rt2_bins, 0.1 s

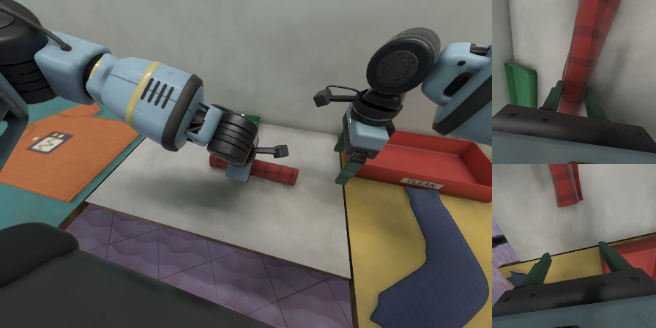R 542 -103 112, 0 1 -100, 100 1 0, 90. L 540 113 32, 50 1 -87, -87 0 -50, 40. Base. Head 17 49. Camera 221 23 414, 63 19 -75, 29 -96 0

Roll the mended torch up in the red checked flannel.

0 128 128 128 128 128 128 46 128 128 130 127 146 130 184 128 128 128 128 128
